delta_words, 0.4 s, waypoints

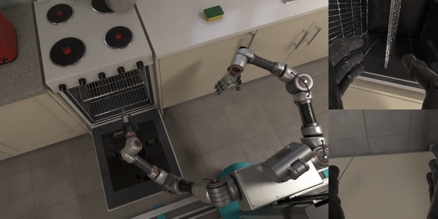R 351 1278 714, 0 100 0, -95 0 -32, 126, tips 0 -75 145, 23 74 147, 0 74 147, -23 74 147. L -284 1339 562, -31 21 93, -6 -98 20, 56, tips 0 38 145, 23 -36 147, 0 -36 147, -23 -36 146. Base. Camera 1913, -3 91 40, 100 3 0

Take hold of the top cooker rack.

R right 0 L left 7 up 12 away 25 tipaway 0 open 1t500500500i500500500m500500500r500499500 B500500500
